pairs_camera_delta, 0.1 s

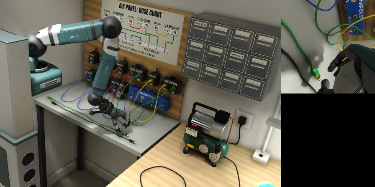R -84 191 1573, 35 94 2, 66 -26 70, 11, tips 17 28 106, 18 65 108, 6 44 74. Camera 897, 10 -90 -43

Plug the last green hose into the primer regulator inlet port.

position x=+7 y=+18 z=+11 rotation rx=-0.3 ry=-0.2 rz=-0.8 grip=-1 thumb thumb_x=+0 thumb_y=+0 thumb_z=+0 index index_x=+0 index_y=+0 index_z=+0 middle middle_x=+0 middle_y=+0 middle_z=+0
